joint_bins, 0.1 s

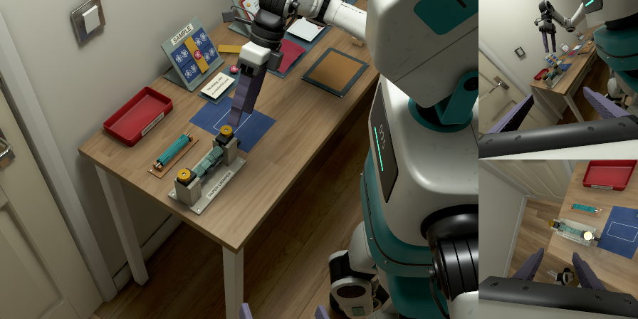R joints 55 57 -28 130 -90 100 87, 395 -196 1071, 27 35 -90, -35 -83 -43, 73. L joints -18 44 40 123 121 -90 106, 317 251 1058, 23 -90 -37, -95 -12 -30, 128. Torso joints 390. Base. Camera 384 616 1956, 1 -61 -79, -100 -2 0

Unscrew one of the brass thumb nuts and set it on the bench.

131 128 115 121 123 130 156 138 128 128 128 128 128 128 128 255 128 128 128 128
